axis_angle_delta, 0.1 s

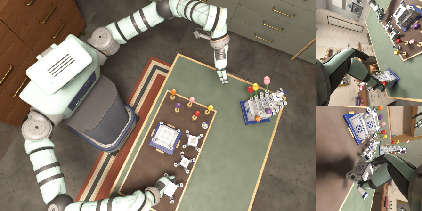R 651 -149 105, 46 0 -89, 0 100 0, 45, tips 13 9 105, 18 67 106, 3 67 106. L 604 321 315, 38 22 -90, -50 86 0, 81, tips 13 10 103, 18 -89 104, 3 -90 105. Base. Camera 590 -129 1102, -15 25 -96, 86 52 0

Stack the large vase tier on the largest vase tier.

right position: -2.5 3.8 2.1; rotation: -0.01 -0.04 1.00 1.5; gripper: 3.0; thumb: 0.1 1.8 -0.2; index: 0.0 -1.1 -0.1; middle: 0.0 -0.6 -0.2
left position: 0.0 0.0 0.0; thumb: 0.0 0.0 0.0; index: 0.0 0.0 0.0; middle: 0.0 0.0 0.0
base: 0.0 0.0 0.0
